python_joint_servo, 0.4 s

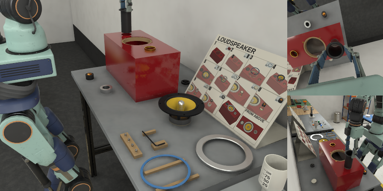R joints -21 31 12 79 -6 71 34, 513 272 339, 0 0 -100, 1 100 0, 70. Torso joints 396. Base. Camera 16 -979 549, 38 80 -47, 90 -43 0
arm.servo_j([-0.374, 0.542, 0.206, 1.375, -0.109, 1.236, 0.597])
arm.gripper.move(0.070)
torso.move(0.396)
base.move(0.000, 0.000, 0.000)

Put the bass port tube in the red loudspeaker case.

arm.servo_j([-0.377, 0.557, 0.201, 1.400, -0.116, 1.203, 0.601])
arm.gripper.move(0.060)
